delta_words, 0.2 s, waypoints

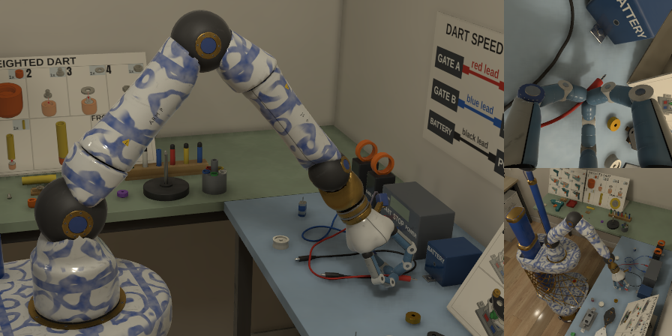R 287 692 1213, 55 83 0, 41 -28 -87, 2, tips 0 -10 133, 5 3 130, -9 6 133. Base. Camera 722, 1 37 93, 100 -3 0

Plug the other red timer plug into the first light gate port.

R right 1 up 12 tipaway 0 close 2t500505496i496498498m506495494 B500500500
